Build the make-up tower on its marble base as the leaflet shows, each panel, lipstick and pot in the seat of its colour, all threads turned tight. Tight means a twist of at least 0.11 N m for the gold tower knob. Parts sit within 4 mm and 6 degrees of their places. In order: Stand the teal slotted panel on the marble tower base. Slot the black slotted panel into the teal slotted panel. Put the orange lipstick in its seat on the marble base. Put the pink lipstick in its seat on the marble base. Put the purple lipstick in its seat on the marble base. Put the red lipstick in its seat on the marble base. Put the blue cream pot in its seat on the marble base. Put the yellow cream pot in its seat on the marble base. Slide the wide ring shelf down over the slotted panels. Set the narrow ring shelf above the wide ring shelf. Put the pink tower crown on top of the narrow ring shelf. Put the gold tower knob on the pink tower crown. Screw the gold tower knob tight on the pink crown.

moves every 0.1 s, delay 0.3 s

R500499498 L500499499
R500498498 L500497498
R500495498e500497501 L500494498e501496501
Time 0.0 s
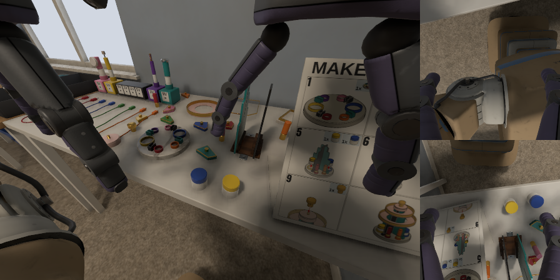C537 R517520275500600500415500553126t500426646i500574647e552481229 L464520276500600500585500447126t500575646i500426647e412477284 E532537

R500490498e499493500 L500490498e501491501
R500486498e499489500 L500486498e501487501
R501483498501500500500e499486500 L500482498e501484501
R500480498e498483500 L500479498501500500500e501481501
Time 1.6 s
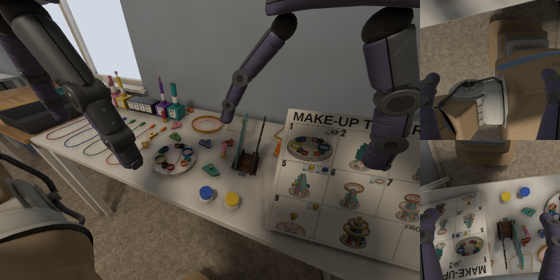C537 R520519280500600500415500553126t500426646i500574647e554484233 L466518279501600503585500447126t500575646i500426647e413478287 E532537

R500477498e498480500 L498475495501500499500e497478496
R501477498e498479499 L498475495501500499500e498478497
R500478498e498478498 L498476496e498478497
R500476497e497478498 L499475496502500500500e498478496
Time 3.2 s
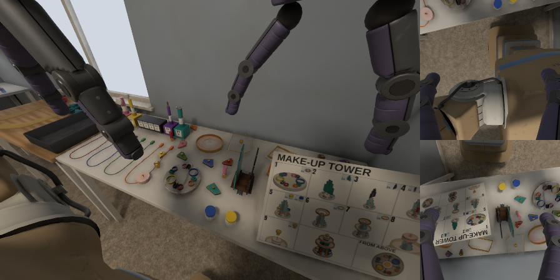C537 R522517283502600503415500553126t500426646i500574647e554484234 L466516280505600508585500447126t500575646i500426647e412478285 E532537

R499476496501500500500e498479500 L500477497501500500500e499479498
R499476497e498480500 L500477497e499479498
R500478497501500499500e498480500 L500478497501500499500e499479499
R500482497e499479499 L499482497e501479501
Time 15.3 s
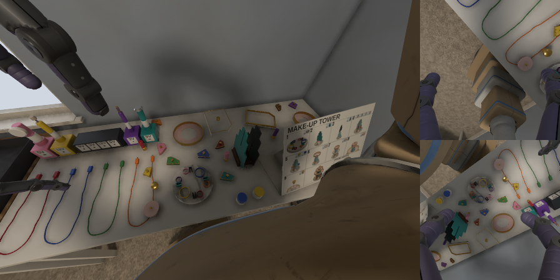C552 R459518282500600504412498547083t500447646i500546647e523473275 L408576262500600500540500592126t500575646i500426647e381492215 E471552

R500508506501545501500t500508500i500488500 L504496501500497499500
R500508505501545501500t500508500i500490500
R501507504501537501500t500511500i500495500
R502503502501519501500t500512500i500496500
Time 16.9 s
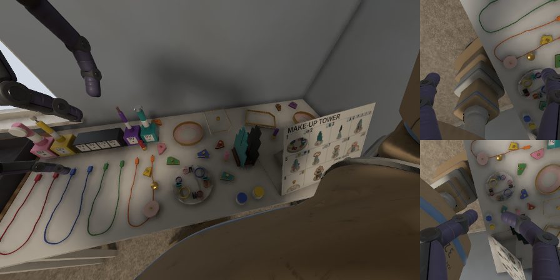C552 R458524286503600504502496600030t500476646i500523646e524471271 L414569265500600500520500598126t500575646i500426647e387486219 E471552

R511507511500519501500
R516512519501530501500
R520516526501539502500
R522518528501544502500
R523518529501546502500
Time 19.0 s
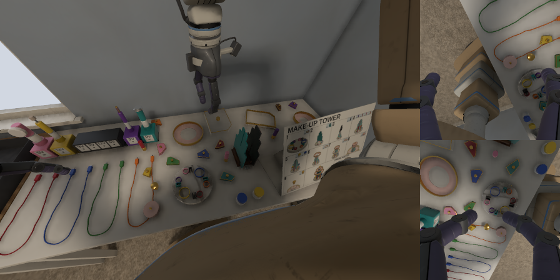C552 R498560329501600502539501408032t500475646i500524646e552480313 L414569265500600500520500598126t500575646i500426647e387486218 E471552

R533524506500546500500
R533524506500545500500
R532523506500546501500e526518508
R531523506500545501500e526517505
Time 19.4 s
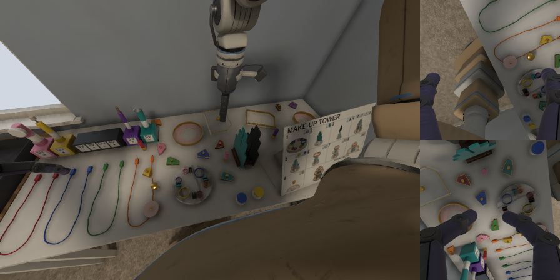C552 R511571332500600501475501403032t500475646i500524646e564488321 L414569265500600500520500598126t500575646i500426647e387487218 E471552

R532524506500545500500
R530525505499542500500
R521525503500530500500
R511522501500516500500
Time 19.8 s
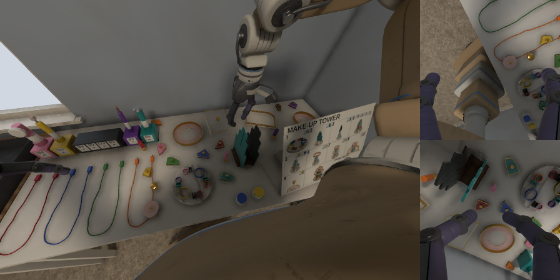C552 R524581335500600501421500439032t500475646i500524646e576496324 L414569265500600500520500598126t500575646i500426647e387487218 E471552

R504513499
hold
hold
R500498499
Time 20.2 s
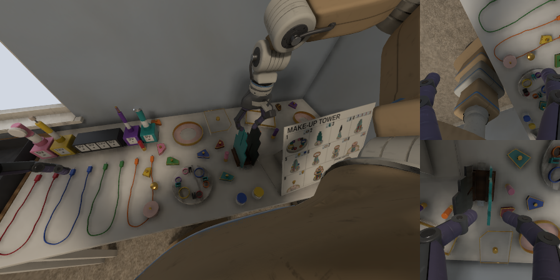C552 R533592337500600500402500479032t500475646i500524646e583504326 L414569265500600500520500598126t500575646i500426647e386486218 E471552

R500500499t500505500i500496500
R499508499
R498517499t500505500i500496500
R498521500t500505500i500496500
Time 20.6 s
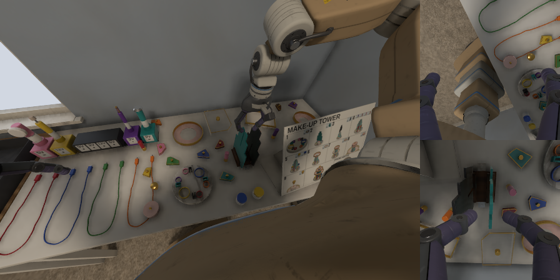C552 R534593337500600500402500479032t500475646i500524646e584505327 L414569265500600500520500598126t500575646i500426647e387486218 E471552

R499520500t500505500i500496500
R500513499t500505500i500496500
Rt500505500i500496500
Rt500505500i500496500
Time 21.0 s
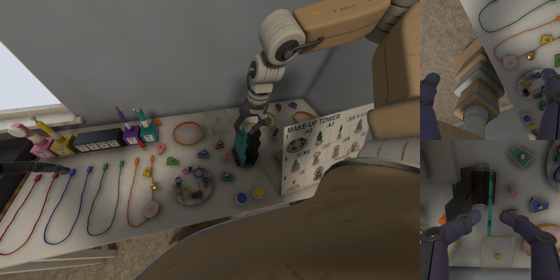C552 R533599337500600500402500479021t500481646i500519646e582508329 L414569265500600500520500598126t500575646i500426647e387486218 E471552

Rt500505500i500496500
Rt500505500i500496500
Rt500505500i500496500
Rt500504500i500496500
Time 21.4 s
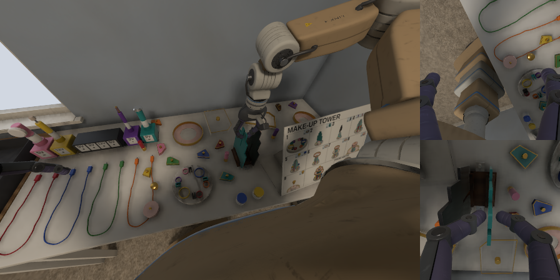C552 R533603337500600500402500479010t500488646i500515646e581510330 L414569265500600500520500598126t500575646i500426647e387486218 E471552

Rt500504498i500493498
R499498498t500515492i500478489e495496500
R498498498t500524485i500465477
R498498498t500527482i500462473
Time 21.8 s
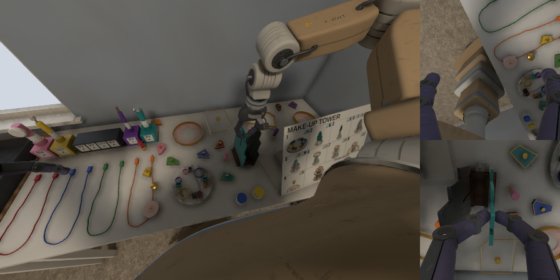C552 R533603338500600500402500479002t500493646i500512647e582510330 L414569265500600500520500598126t500575646i500426647e387486218 E471552

Ri500461473
hold
hold
R500488499
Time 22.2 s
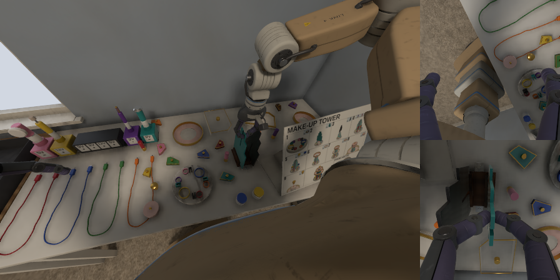C552 R533603337500600500402500479000t500495645i500510646e581509329 L414569265500600500520500598126t500575646i500426647e387486218 E471552

R500476499
R500465498500496500500
R499459497500489499500
R492457494500477499500
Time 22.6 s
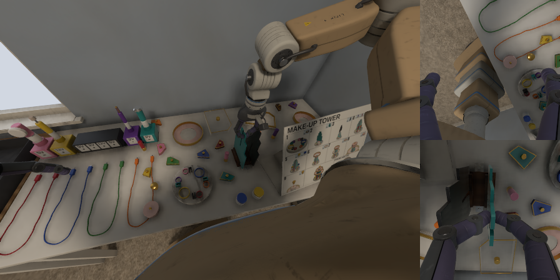C552 R533602337500600500402500479000t500495645i500510646e581509329 L414569265500600500520500598126t500575646i500426647e387486218 E471552

R482458489500465500500e485473490
R469472480500460500500e473476494
R460488474500461500500e462483499
R455498471500464500500
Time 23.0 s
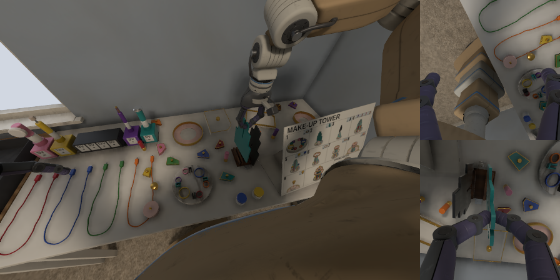C552 R531586336500600500407500464000t500495645i500510646e582501325 L414569265500600500520500598126t500575646i500426647e386486218 E471552

R453503470500465500500
R454506471500467500500
R454506471499467501500
R455505471499468501500e452498492
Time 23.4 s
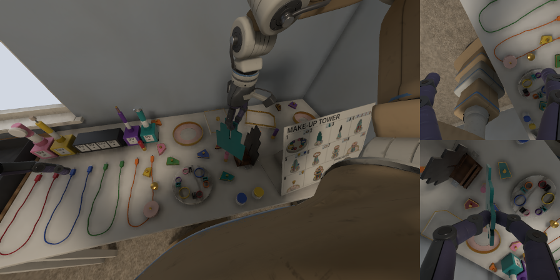C552 R516579327500600501441501419000t500495645i500510646e568493324 L414569265500600500520500598126t500575646i500426647e387487218 E471552

R456506471500468501500e452499488
R460509474500471501500e456504489
R466514478500475501500e462508491
R480518487500485501500
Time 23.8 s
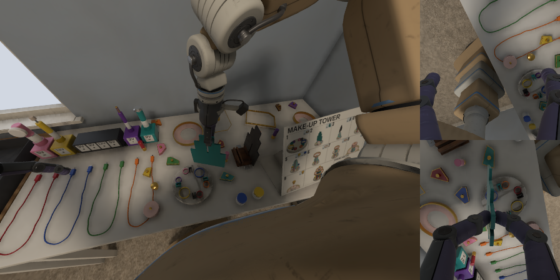C552 R497582315501600500485500401000t500495645i500510646e548491322 L414569265500600500520500598126t500575646i500426647e387486218 E471552

R492520494500494501500
R500512499500499501500
hold
hold
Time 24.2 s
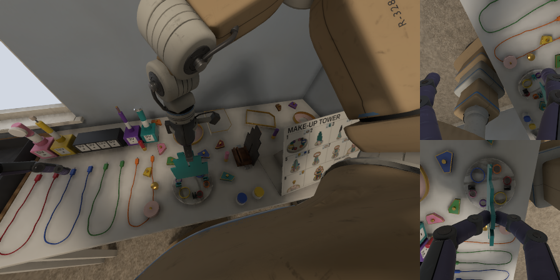C552 R483588306501600500520500402000t500495645i500510646e532494318 L414569265500600500520500598126t500575646i500426647e387486219 E471552

hold
hold
hold
R502499500
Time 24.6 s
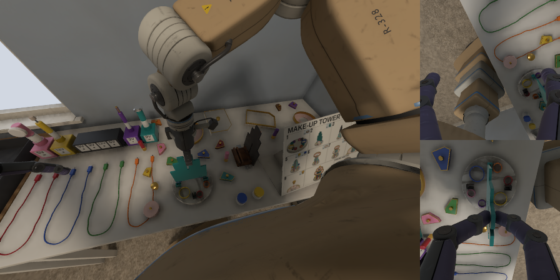C552 R483592306500600500521500402000t500495645i500510646e530496319 L414569265500600500520500598126t500575646i500426647e387486218 E471552

R503499500
hold
hold
Rt500525484i500461472
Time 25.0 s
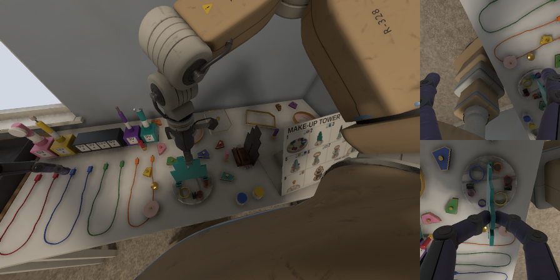C552 R483592306500600500521500402000t500495645i500510646e530496319 L414569265500600500520500598126t500575646i500426647e387486218 E471552

hold
R501501501498500501500
R502505504495499502500
R503507505494499502500
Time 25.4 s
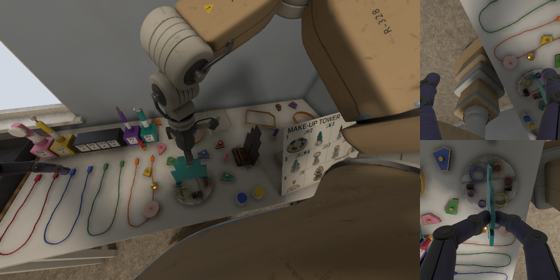C552 R483592306500600500521500402000t500495645i500510646e531496319 L414569265500600500520500598126t500575646i500426647e387486218 E471552

R503505503
R502504500
R501504499
R501504499
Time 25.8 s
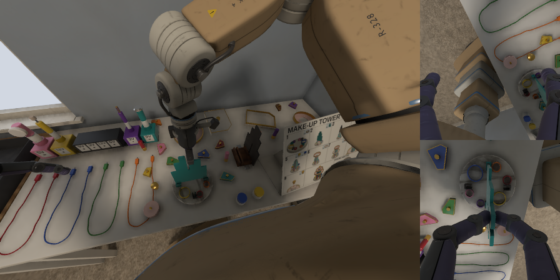C552 R483594308498600495522495403000t500495645i500510646e533499322 L414569265500600500520500598126t500575646i500426647e387486218 E471552

R501504499
R501506499
R502510500
R502509500
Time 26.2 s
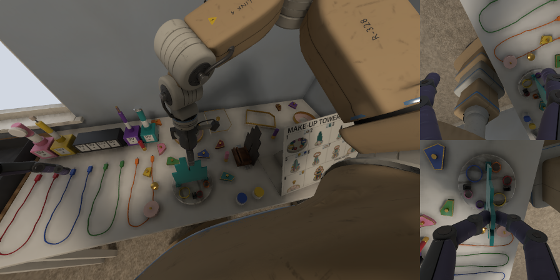C552 R483596308498600494522494403000t500495645i500510646e533500323 L414569265500600500520500598126t500575646i500426647e387486218 E471552

hold
hold
hold
Rt500513493i500478488
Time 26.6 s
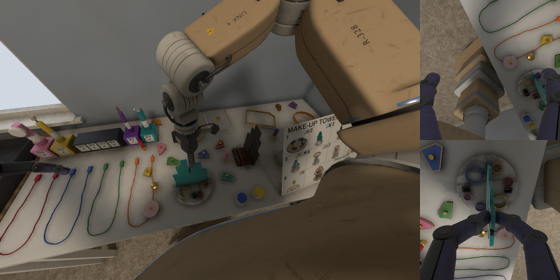C552 R483600308498600494522494403000t500495645i500510646e532503324 L414569265500600500520500598126t500575646i500426647e387486218 E471552

Rt500499500i500499500
Rt500498500i500502500
R501500499t500496500i500504500
Rt500489500i500509500
Rt500487500i500510500
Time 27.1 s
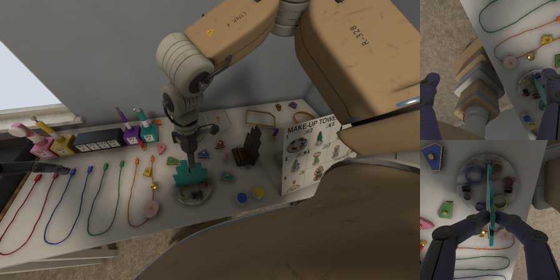C552 R483600308498600494522494403001t500493645i500511646e532503324 L414569265500600500520500598126t500575646i500426647e387486218 E471552

Rt500491501i500505501
Rt500497501
R501495499
R501489500i500499500
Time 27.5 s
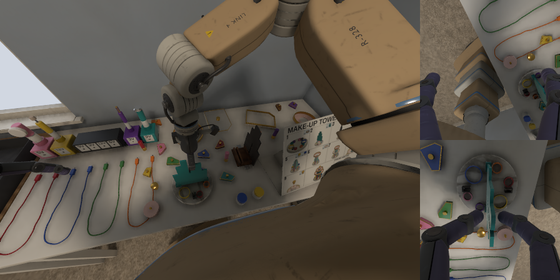C552 R483601308498600494522494403021t500482645i500519646e532503324 L414569265500600500520500598126t500575646i500426647e387486218 E471552

R501482500
R502476499
R502474499
R501478499e505486493
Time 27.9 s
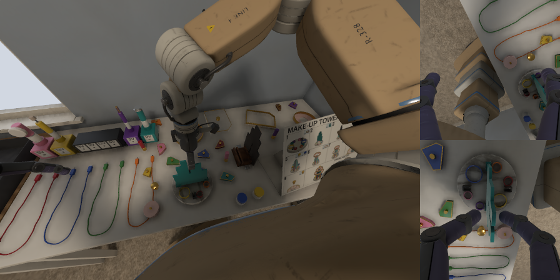C552 R483598308498600494522494403022t500481646i500519647e532502323 L414569265500600500520500598126t500575646i500426647e387486218 E471552

R501486499
R501493499
hold
hold
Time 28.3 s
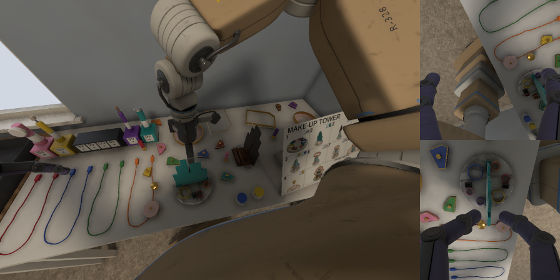C552 R483589308498600494522495403022t500481646i500519647e535496321 L414569265500600500520500598126t500575646i500426647e387486218 E471552

hold
R508497508500506500500t500495500i500505500
R516494518500514499500
R526490530500522499500
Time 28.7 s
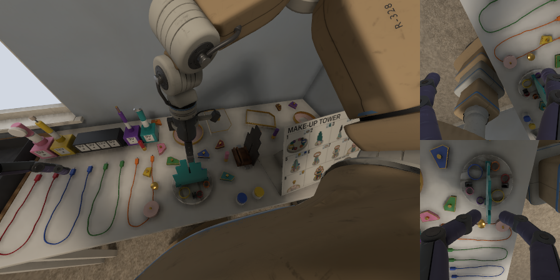C552 R483588308498600494522494403022t500481646i500519647e535495320 L414569265500600500520500598126t500575646i500426647e387486218 E471552

R532488537501528498500
R535488541501531498500
R536488540501532498500e532498504
R541490536501533498500e534499503
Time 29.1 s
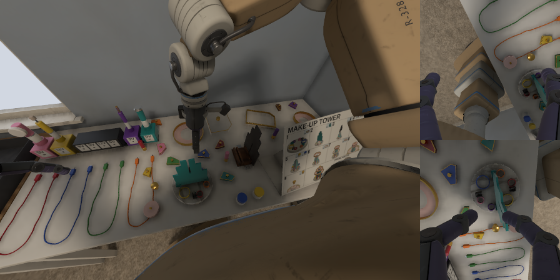C552 R491585317498600494498494400031t500476646i500524647e542495323 L414569265500600500520500598126t500575646i500426647e387486218 E471552

R547493531501535498500e537502502
R552498522501536498500
R554502513502534498500
R555506506502533498500
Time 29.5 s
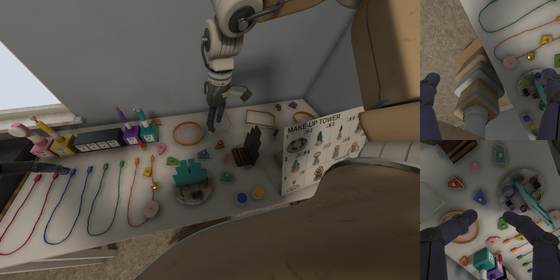C552 R506581334498600496453496412032t500476646i500524647e557494325 L414569265500600500520500598126t500575646i500426647e387486218 E471552

R555508501501532498500
R555510498501532498500
R550511498501528498500e539515490
R536516498501520499500
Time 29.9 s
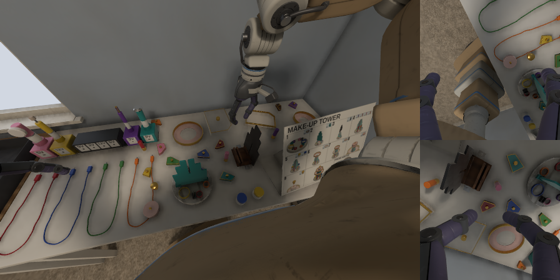C552 R529583339498600499416498446032t500476646i500524647e577498325 L414569265500600500520500598126t500575646i500426647e387486218 E471552

R519518499501511499500
R507513499500505499500
hold
hold
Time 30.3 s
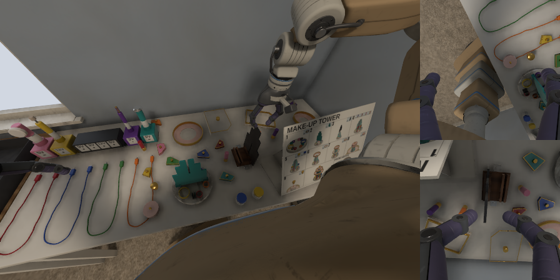C552 R546589339499600500403499477032t500476646i500524647e594505321 L414569265500600500520500598126t500575646i500426647e386486218 E471552

hold
hold
hold
R499498498
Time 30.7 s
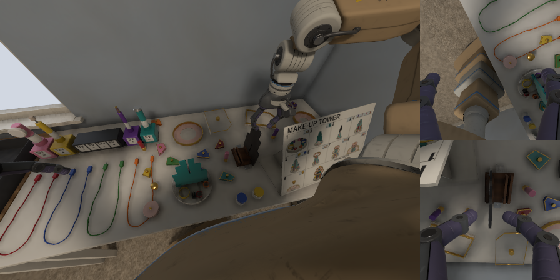C552 R547592339500600500402500480032t500476646i500524647e596508322 L414569265500600500520500598126t500575646i500426647e387486218 E471552

R498498498
hold
hold
hold
R500505499t500506500i500494500
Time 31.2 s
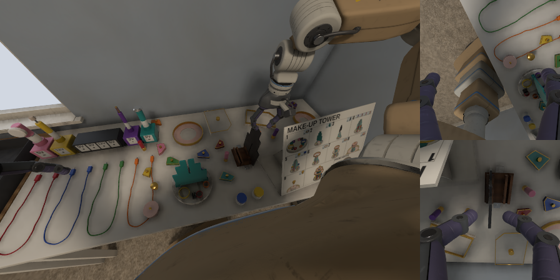C552 R547591339500600500402500480032t500476646i500524647e596507322 L414569265500600500520500598126t500575646i500426647e386486218 E471552

R500512499
R500517499t500506500i500494500
R500519499t500506500i500494500
R500518499t500506500i500494500
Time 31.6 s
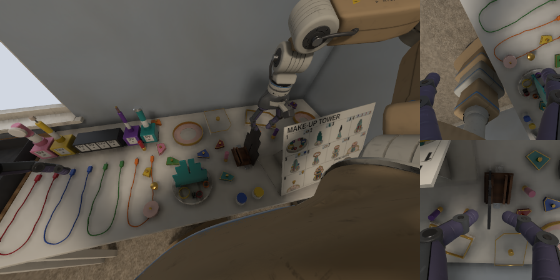C552 R547593339500600500402500480027t500479646i500522647e595508322 L414569265500600500520500598126t500575646i500426647e387486218 E471552

R500515499t500506500i500494500
R500508499t500506500i500494500
Rt500506500i500494500
Rt500506500i500494500
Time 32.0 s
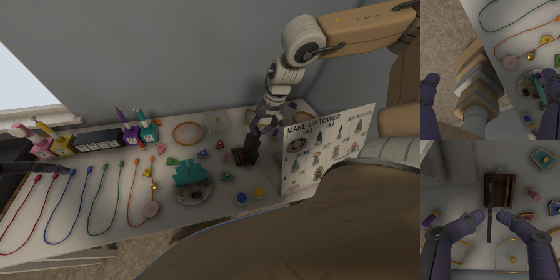C552 R547601339500600500402500480012t500486646i500515647e594512324 L414569265500600500520500598126t500575646i500426647e387486218 E471552

Rt500503500i500497500
Rt500511494i500483491
Rt500520487i500468480
R499497499t500528481i500459469
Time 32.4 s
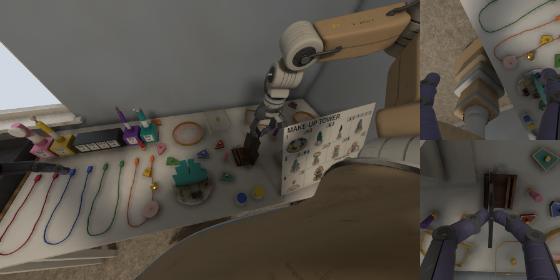C552 R547603339500600500402500480002t500492647i500510648e594513325 L414569265500600500520500598126t500575646i500426647e386486218 E471552

R499488499t500527482i500461471
R498478499
R493468498t500526483i500461472e494481496
R485463497
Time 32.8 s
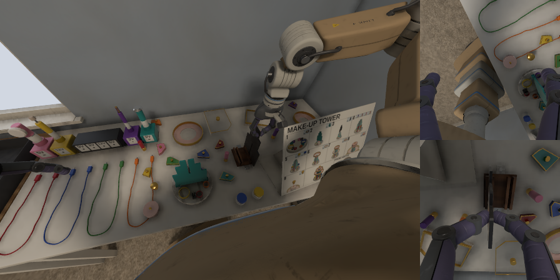C552 R547603339500600500402500480000t500494645i500508646e594513325 L414569265500600500520500598126t500575646i500426647e386486218 E471552

R472463496
R461466495
R455467495e458473502
R456468495e458469495
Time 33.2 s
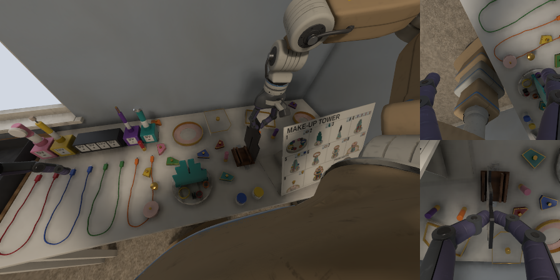C552 R543590339500600500402500480000t500494645i500508646e592506323 L414569265500600500520500598126t500575646i500426647e386487218 E471552

R456466495e458470492
R458467494500499500500e460477492
R458468490e460480490
R458468485e462478483
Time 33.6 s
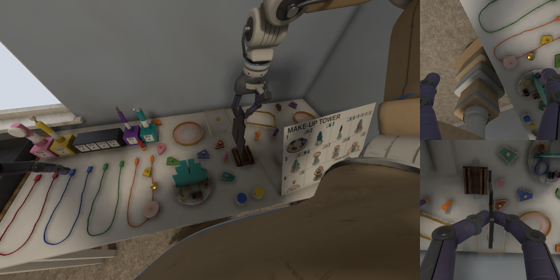C552 R525576338500600500402500480000t500494645i500508646e577494323 L414569265500600500520500598126t500575646i500426647e387486218 E471552

R461469479e466479480
R464471473e470483481
R468473467e473486482
R470474463e476488482
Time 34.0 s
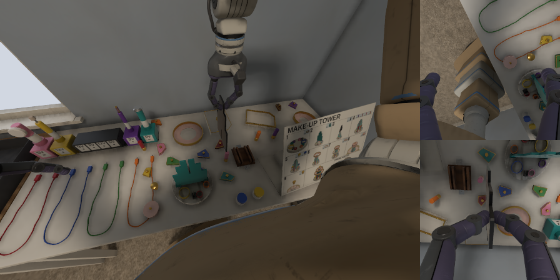C552 R507563333501600500402501479000t500494645i500508646e561484317 L414569265500600500520500598126t500575646i500426647e387486218 E471552

R472475461e477486477
R472476461500499501500e478485472
R473478461e478488473
R475483463e478494478
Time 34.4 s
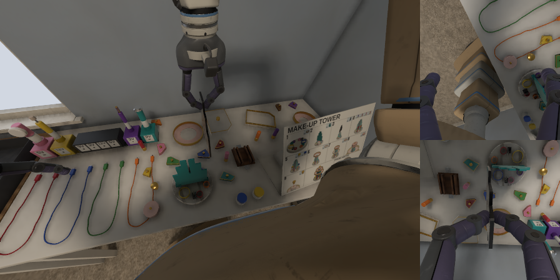C552 R493552319501600500402501479000t500494645i500508646e549478309 L414569265500600500520500598126t500575646i500426647e387486218 E471552

R484498475e484501493
R493512488e491506505
R499512496
hold
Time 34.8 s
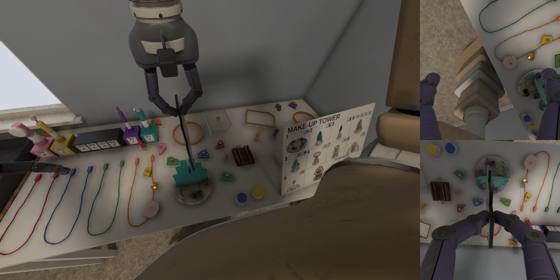C552 R482545304500600501402500478000t500494645i500508646e541472298 L414569265500600500520500598126t500575646i500426647e387486219 E471552

hold
hold
hold
hold
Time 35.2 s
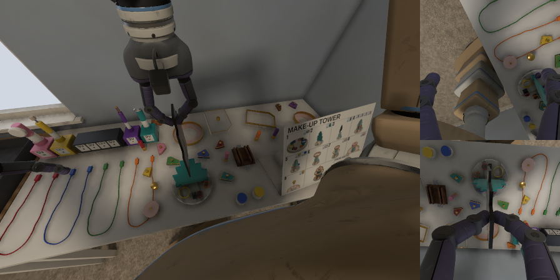C552 R481549302500600500402500478000t500494645i500508646e538474299 L414569265500600500520500598126t500575646i500426647e387486218 E471552

R503499500
R504500501
hold
hold
